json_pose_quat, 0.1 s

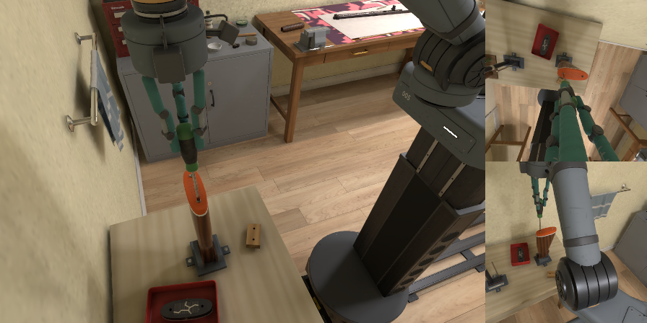R 647 28 451, -1 0 -100, 83 -56 -1, 31. Base. Camera 656 417 777, -19 -68 -71, -96 27 0
{"arm": {"position": [0.647, 0.028, 0.451], "rotation": [0.004, -0.882, -0.471, 0.003], "gripper": 0.031}, "base": [0.000, 0.000, 0.000]}

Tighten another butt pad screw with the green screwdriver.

{"arm": {"position": [0.649, 0.029, 0.446], "rotation": [0.001, -0.958, -0.286, 0.006], "gripper": 0.000}}
